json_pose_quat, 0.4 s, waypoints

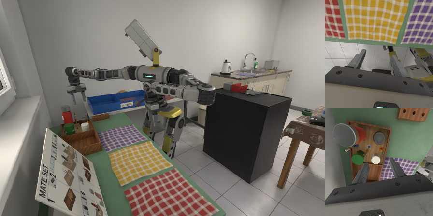R 435 -380 246, -4 2 -100, -100 -4 4, 59. L 291 188 200, -5 3 -100, -48 -87 0, 72. Base. Camera 902 746 592, -73 -58 -35, -62 78 -1
{"right": {"position": [0.435, -0.380, 0.246], "rotation": [0.008, 0.722, -0.692, -0.022], "gripper": 0.059}, "left": {"position": [0.291, 0.188, 0.200], "rotation": [0.006, -0.968, 0.250, 0.028], "gripper": 0.072}, "base": [0.000, 0.000, 0.000]}

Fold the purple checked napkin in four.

{"right": {"position": [0.383, -0.323, 0.229], "rotation": [0.012, 0.812, -0.581, -0.046], "gripper": 0.049}, "left": {"position": [0.289, 0.126, 0.157], "rotation": [0.008, -0.975, 0.219, 0.041], "gripper": 0.059}}
